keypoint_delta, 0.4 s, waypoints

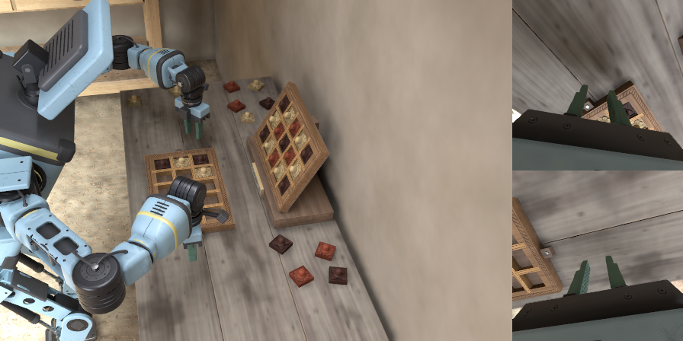R -137 1156 998, 0 100 -1, 22 -1 -98, 30. L -175 1173 1532, 0 100 0, 79 0 -61, 36. Base. Camera 1238, 2 66 75, 100 -3 0

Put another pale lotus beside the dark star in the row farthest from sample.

R500500500 L458500656495501496502501504
